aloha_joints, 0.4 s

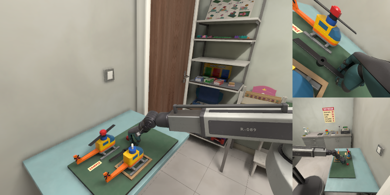R joints -1 77 119 -12 -41 20, 743 4 31, 0 0 -100, 98 -21 0, 13, tips 16 34 122, 23 62 122, 6 62 122, -8 30 71, -17 30 62. Torso joints 710. Base. Camera 351 610 613, 43 -82 -37, -88 -47 2
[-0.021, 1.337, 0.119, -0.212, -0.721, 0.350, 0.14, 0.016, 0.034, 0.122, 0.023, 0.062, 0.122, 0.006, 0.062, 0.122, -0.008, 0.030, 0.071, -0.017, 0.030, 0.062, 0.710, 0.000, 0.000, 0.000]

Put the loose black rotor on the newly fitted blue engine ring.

[-0.013, 1.340, 0.127, -0.206, -0.721, 0.339, 0.00, 0.016, 0.046, 0.117, 0.022, 0.055, 0.121, 0.005, 0.055, 0.120, -0.008, 0.029, 0.065, -0.016, 0.031, 0.058, 0.710, 0.000, 0.000, 0.000]
